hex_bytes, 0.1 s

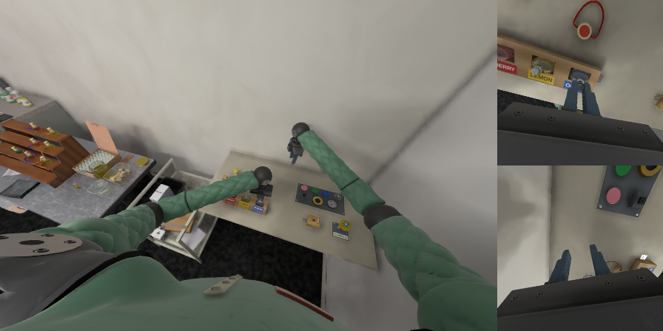R 264 733 682, 0 100 0, 9 0 -100, 36. L 64 811 457, 0 100 0, 97 0 -23, 10. Base. Camera 904, 0 76 65, 100 0 0

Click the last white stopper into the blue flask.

800800800800800800ABD800802839800800800FF9800800800
